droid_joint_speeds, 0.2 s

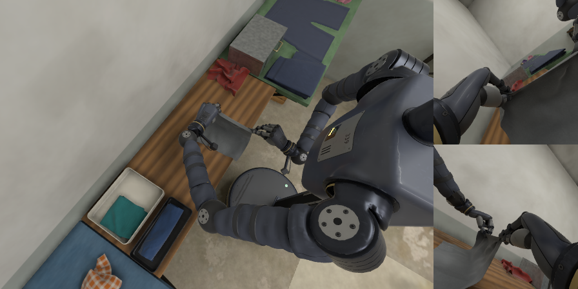R joints 7 33 -94 104 79 98 -72, 311 -89 121, 94 0 -34, 34 0 94, 0, tips 14 49 124, 24 52 126, 4 44 124, -10 43 56, -22 42 51. L joints 42 19 -65 66 -42 47 79, 505 -87 116, 0 -71 -71, 0 71 -71, 0, tips 14 -39 125, 22 -48 125, 8 -51 127, -11 -43 56, -22 -42 51. Torso joints 796. Base. Camera 305 348 876, 15 -35 -92, -85 -52 7

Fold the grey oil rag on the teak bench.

[-0.03, -0.19, 0.03, -0.11, -0.02, -0.03, -0.08, 1.00, 0.000, 0.000, 0.000, 0.000, 0.000, 0.000, 0.000, 0.000, 0.000, 0.000, 0.000, 0.000, 0.000, 0.000, 0.000, -0.03, 0.13, 0.04, 0.05, 0.04, 0.09, -0.04, 1.00, 0.000, 0.000, 0.000, 0.000, 0.000, 0.000, 0.000, 0.000, 0.000, 0.000, 0.000, 0.000, 0.000, 0.000, 0.000, 0.000, 0.000, 0.000, 0.00]
